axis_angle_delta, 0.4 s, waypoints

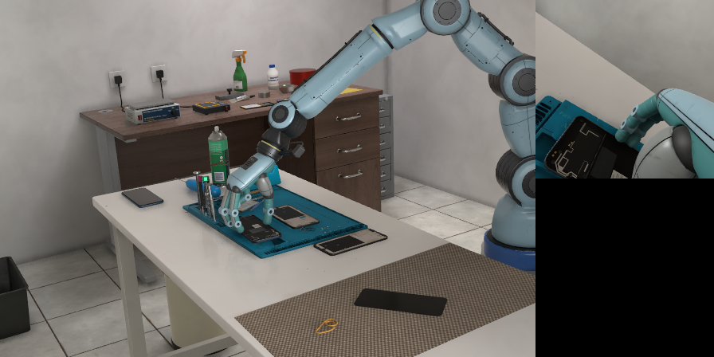R 892 241 38, 0 0 -100, 77 64 0, 56, tips 17 15 148, 28 87 149, 8 91 149, -12 51 66, -26 50 61. Camera 401 1737 615, 27 -92 -29, -96 -26 -7

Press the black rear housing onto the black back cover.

position: 0.1 0.0 1.8; rotation: 0.01 -0.94 0.33 0.1; gripper: 4.2; thumb: 0.1 1.2 -0.1; index: 0.0 -0.5 -0.1; middle: 0.0 -0.6 -0.1; ring: 0.0 0.0 0.0; little: 0.1 0.0 0.0
